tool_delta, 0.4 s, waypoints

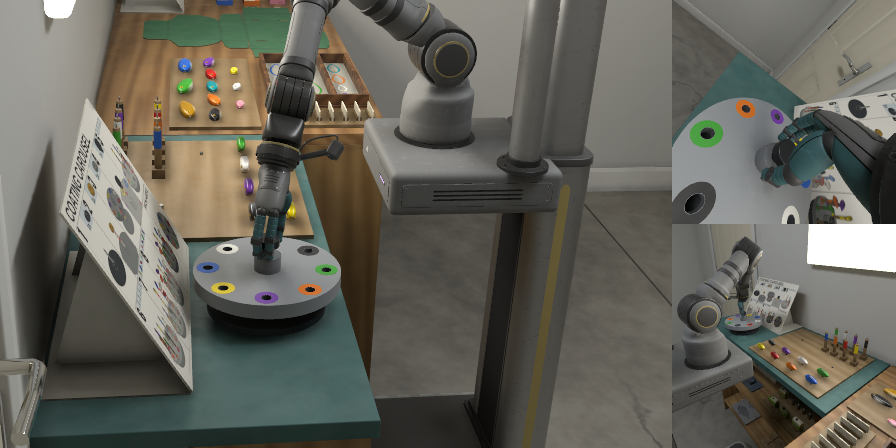R -63 681 1366, -1 100 4, -27 3 -96, 42, tips 12 12 105, 18 67 106, 3 67 105. Base. Camera 785, 2 43 90, 100 -5 0

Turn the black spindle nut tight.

R493503491495499387501t500500500i500501500m500499500 B500500500
